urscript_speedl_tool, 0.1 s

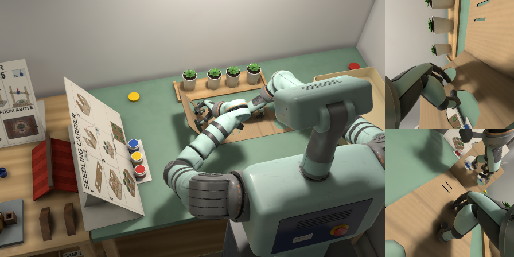R 237 1363 1035, -1 100 0, -97 -1 -23, 23, tips 13 14 90, 13 64 91, 5 37 63. L 27 1290 985, -69 71 -12, 20 3 -98, 12, tips 14 -22 91, 15 -56 92, 5 -37 53. Base. Camera 1363, 1 81 59, 100 -1 0

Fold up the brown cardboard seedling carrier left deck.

speedl(in_tool([0.000, 0.000, 0.000, 0.00, 0.00, 0.00]), a=5) # right
rq_move(172) # right
set_thumb([0.000, 0.000, 0.000]) # right
set_index([0.000, 0.000, 0.000]) # right
set_middle([0.000, 0.000, 0.000]) # right
speedl(in_tool([-0.006, 0.003, 0.002, 0.00, 0.00, 0.00]), a=5) # left
rq_move(255) # left
set_thumb([-0.002, 0.025, 0.016]) # left
set_index([-0.003, -0.024, 0.016]) # left
set_middle([0.000, 0.000, 0.000]) # left
set_base([0.000, 0.000, 0.00])
